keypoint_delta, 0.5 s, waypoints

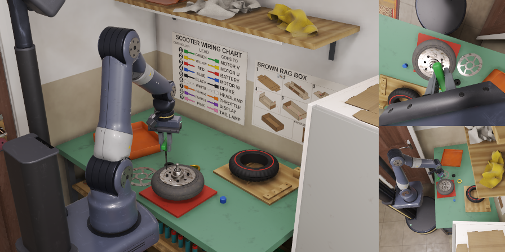R -93 853 1505, 0 100 0, -98 0 21, 15. Base. Camera 1060, 0 45 89, 100 1 0

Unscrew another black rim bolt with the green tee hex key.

R501514501484501502514501496 B500500500
